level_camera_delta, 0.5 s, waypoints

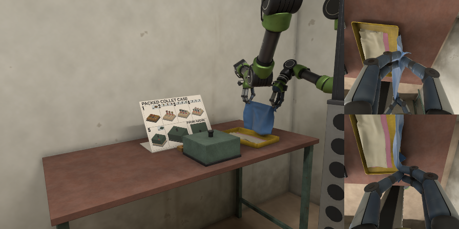R 587 273 1452, -15 98 12, 82 6 56, 0, tips 0 -6 142, 12 6 144, -12 6 144. L 484 265 1613, 0 100 0, 84 0 54, 0, tips 0 7 142, 12 -9 145, -12 -8 145. Base. Camera 474, -1 20 98, 100 4 0

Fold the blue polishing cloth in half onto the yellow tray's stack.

R465506476496499494500t500512494i500491496m500491496 L464506476500500500501t500490495i500509496m500509496 B500500500
